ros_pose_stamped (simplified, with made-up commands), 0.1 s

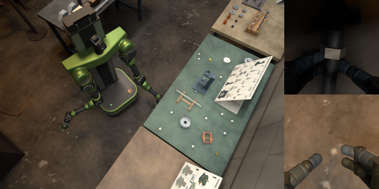R 2 -697 174, -26 -43 -87, -69 71 -15, 30, tips 0 -24 145, 12 23 146, -12 23 146. L 458 277 20, 0 0 -100, -2 -100 0, 16, tips 0 17 144, 12 -16 146, -12 -17 146. Base. Camera 899 -258 2042, -32 24 -92, 64 77 -2
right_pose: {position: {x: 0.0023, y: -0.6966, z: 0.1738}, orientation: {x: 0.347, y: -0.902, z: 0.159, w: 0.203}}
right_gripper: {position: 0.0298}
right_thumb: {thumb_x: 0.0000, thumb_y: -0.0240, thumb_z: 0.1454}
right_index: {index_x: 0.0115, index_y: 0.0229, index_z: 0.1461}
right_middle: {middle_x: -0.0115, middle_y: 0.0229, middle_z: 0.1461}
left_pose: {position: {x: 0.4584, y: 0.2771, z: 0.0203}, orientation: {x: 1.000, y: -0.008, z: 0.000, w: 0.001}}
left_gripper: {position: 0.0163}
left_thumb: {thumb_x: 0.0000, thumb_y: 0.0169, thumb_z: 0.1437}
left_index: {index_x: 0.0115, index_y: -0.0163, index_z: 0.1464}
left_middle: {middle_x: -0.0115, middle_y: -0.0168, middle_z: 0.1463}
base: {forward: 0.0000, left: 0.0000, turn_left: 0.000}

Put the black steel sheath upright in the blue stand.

right_pose: {position: {x: 0.0022, y: -0.6966, z: 0.1735}, orientation: {x: 0.347, y: -0.902, z: 0.159, w: 0.203}}
right_gripper: {position: 0.0301}
right_thumb: {thumb_x: 0.0000, thumb_y: -0.0242, thumb_z: 0.1454}
right_index: {index_x: 0.0115, index_y: 0.0233, index_z: 0.1462}
right_middle: {middle_x: -0.0115, middle_y: 0.0233, middle_z: 0.1462}
left_pose: {position: {x: 0.4570, y: 0.2766, z: 0.0417}, orientation: {x: 0.998, y: -0.012, z: 0.062, w: 0.001}}
left_gripper: {position: 0.0015}
left_thumb: {thumb_x: 0.0000, thumb_y: -0.0057, thumb_z: 0.1329}
left_index: {index_x: 0.0115, index_y: 0.0047, index_z: 0.1375}
left_middle: {middle_x: -0.0115, middle_y: 0.0021, middle_z: 0.1384}
